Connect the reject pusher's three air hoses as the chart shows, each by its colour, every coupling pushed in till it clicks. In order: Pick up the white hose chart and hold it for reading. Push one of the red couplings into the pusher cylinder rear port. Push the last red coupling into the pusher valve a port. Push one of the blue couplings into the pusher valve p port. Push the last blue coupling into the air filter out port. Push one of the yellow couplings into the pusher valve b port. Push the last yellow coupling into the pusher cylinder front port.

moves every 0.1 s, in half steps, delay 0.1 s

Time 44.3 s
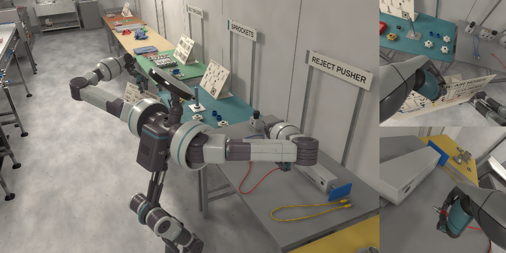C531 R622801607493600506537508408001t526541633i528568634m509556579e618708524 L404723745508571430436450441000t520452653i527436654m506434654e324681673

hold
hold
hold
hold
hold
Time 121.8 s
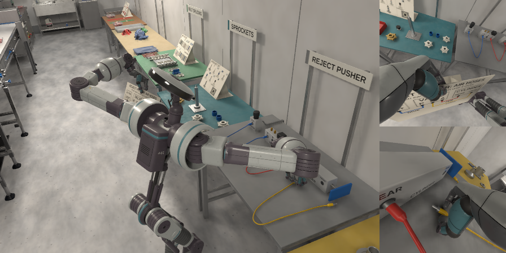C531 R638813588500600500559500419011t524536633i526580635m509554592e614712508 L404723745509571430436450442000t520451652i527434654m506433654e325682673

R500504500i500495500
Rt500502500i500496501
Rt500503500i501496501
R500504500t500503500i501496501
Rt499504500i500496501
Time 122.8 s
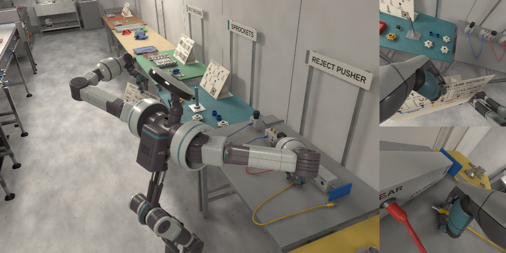C531 R638814588500600500559500419000t524542632i528571633m509553589e614712508 L404723746509571430436450442000t520451652i527434654m506433654e325682673

R496490500m500500496 Lt503469486i502523490m500513493
R492476499t504517492m500500496
R487462499i500483490m500500496
R474442500 Li500521491m501512494
R458426508499502502500t505517492i501483490m500500496
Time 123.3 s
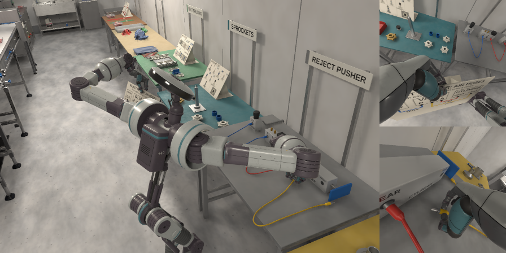C531 R636808588500600500559500420000t522543632i530570635m509553583e614711506 L404723746509571430436450442000t520452652i529435655m505434654e325682673

R433420526501506503500e504472512 Li499518492
R412424546501508503500e512472540 Lt505468485i496513494
R399442566500508504500m500502498e520460577 Li495510495m502514493
R395458582500508504500e523442611
R400472595500508504500e521440632 Li497515493
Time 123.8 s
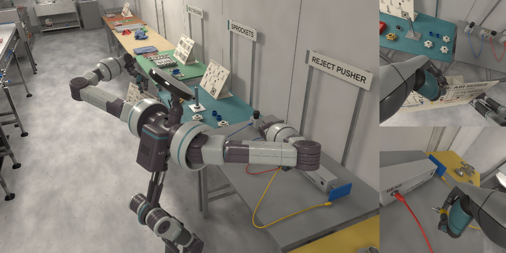C531 R616791598498600502555502417000t523542632i527570635m509555579e615704511 L404722745508571430436450442000t519451652i532436655m506432655e325682673

R407480604500510506500e514444649 Lt507469486i498517492m500515492
R416488614500510506500e507450656
R423496618500510506500e500468652 Lt508469486i496515493
R429496624502510505500e492490644
R435500627504510506500e482486644
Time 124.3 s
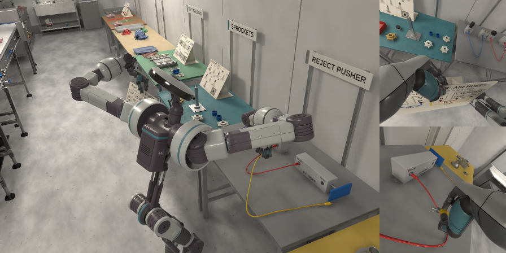C531 R596787621497600502549504413000t523542632i527570635m509555579e618692547 L404723746508571430436450442000t518451652i532436654m504432655e325682673

R445510629502510505500e473480645 Li499519492m502513494
R465514633503510503500e468494634 Li500520491
R494530630503508503500e470520615 Li502521491
R523544622505508504500e474538595
R549550601505506504500e479540571 Lt509468485i496515493m502514493
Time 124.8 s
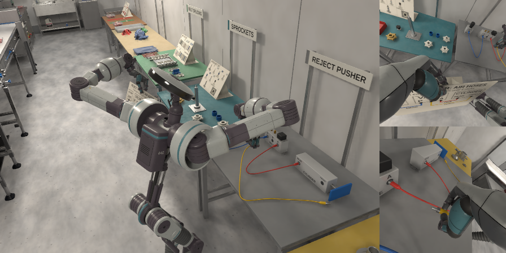C531 R586791657494600504541506409000t523542632i527570635m509555579e612691581 L404723746508571430436450442000t519452652i531436654m505432655e325682673

R559550576504506502500 Li499518492
R554538548
R539526527t506517492
R522512509 Li502521491
R510504502503500499500
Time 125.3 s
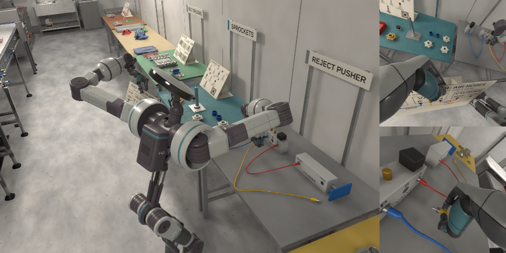C531 R597801672492600505537508408000t524542632i527570635m509555579e608699594 L404723746508571430436450442000t518452652i526435654m505432655e325682673

hold
Lt508468485i496516492m502514492
Lt508467485i495514493m502515492
hold
Li500519491
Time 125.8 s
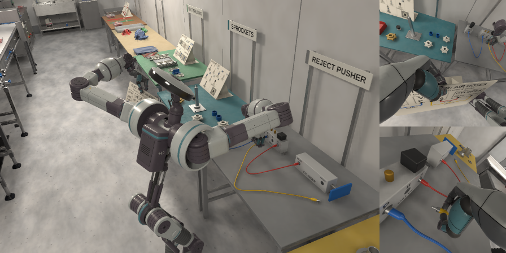C531 R598801672492600506538508408000t524542632i527570635m509555579e608700594 L404723745509571430436450442000t520452652i529436654m507433655e325682673

hold
hold
Li502521491m499515492
hold
R506500502500502500500
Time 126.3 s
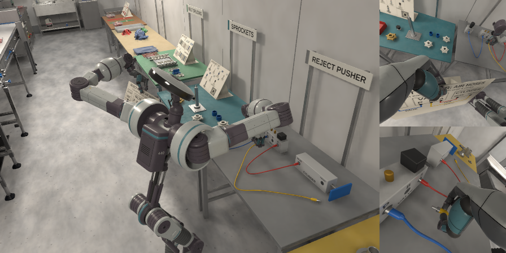C531 R598801672492600506538508408000t524542632i527570635m509555579e608700594 L404723745509571430436450442000t520452652i526435654m506433654e325682673

R522504509500506500500 Li502522490m502512494
R540506514500510500500
R553510520500514500500
R556510521501514498500 Li498518492m501513493
R550510521501512498500 Li497516493m500515492
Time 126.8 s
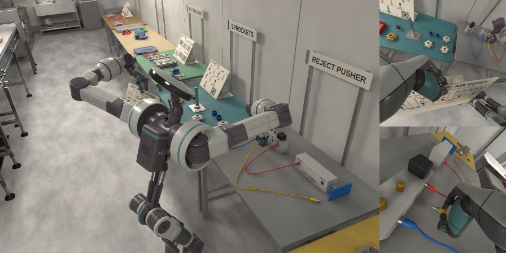C531 R606802675493600506530508405000t525542632i527570635m509555579e607702595 L404723745509571430436450442000t523452653i533437655m506433655e325682673

R541506517501510498500
R531502513 Lt507467485i494514494
R526500511 Lt507467485i495516493m503512494
R520500508
R517500507 Li496519491
